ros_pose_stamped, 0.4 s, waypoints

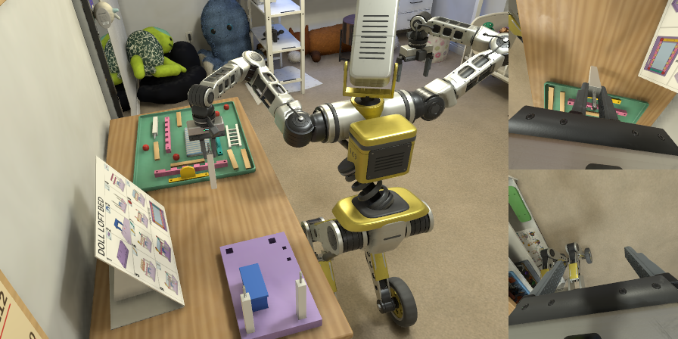R 320 -338 220, 0 0 -100, 0 -100 0, 110. L 102 508 192, 3 3 -100, 3 100 3, 19. Base. Camera -983 568 913, 79 -15 -60, -24 -97 -8
right_pose: {position: {x: 0.3203, y: -0.3382, z: 0.2204}, orientation: {x: -1.000, y: 0.001, z: 0.000, w: 0.000}}
right_gripper: {position: 0.1100}
left_pose: {position: {x: 0.1017, y: 0.5081, z: 0.1919}, orientation: {x: 0.015, y: 1.000, z: 0.014, w: 0.013}}
left_gripper: {position: 0.0188}
base: {forward: 0.0000, left: 0.0000, turn_left: 0.000}

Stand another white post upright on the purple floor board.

right_pose: {position: {x: 0.3203, y: -0.3383, z: 0.2205}, orientation: {x: -1.000, y: 0.001, z: 0.000, w: 0.000}}
left_pose: {position: {x: -0.0587, y: 0.5025, z: 0.1953}, orientation: {x: 0.004, y: 0.999, z: 0.039, w: 0.020}}
left_gripper: {position: 0.0098}
base: {forward: 0.0001, left: 0.0000, turn_left: 0.000}
